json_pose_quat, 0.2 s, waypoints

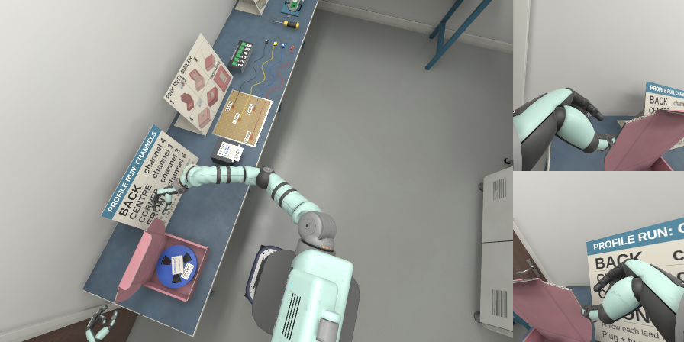R 638 -125 224, 0 91 -42, 100 0 0, 15, tips 13 20 105, 13 59 105, 5 37 63. L 638 249 225, 0 -91 -42, -100 0 0, 15, tips 13 -20 104, 13 -58 105, 5 -37 62. Base. Camera 209 -79 1175, 12 -32 -94, -94 -33 0
{"right": {"position": [0.638, -0.125, 0.224], "rotation": [0.380, -0.596, -0.597, -0.380], "gripper": 0.015, "thumb": [0.013, 0.020, 0.105], "index": [0.013, 0.059, 0.105], "middle": [0.005, 0.037, 0.063]}, "left": {"position": [0.638, 0.249, 0.225], "rotation": [0.380, 0.596, -0.596, 0.382], "gripper": 0.015, "thumb": [0.013, -0.020, 0.104], "index": [0.013, -0.058, 0.105], "middle": [0.005, -0.037, 0.062]}, "base": [0.000, 0.000, 0.000]}

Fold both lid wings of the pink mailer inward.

{"right": {"position": [0.642, -0.104, 0.218], "rotation": [0.383, -0.592, -0.600, -0.377], "thumb": [0.013, 0.019, 0.105], "index": [0.012, 0.058, 0.105]}, "left": {"position": [0.637, 0.229, 0.219], "rotation": [0.377, 0.600, -0.592, 0.385], "gripper": 0.014, "thumb": [0.013, -0.020, 0.105], "index": [0.014, -0.058, 0.105], "middle": [0.005, -0.036, 0.062]}}
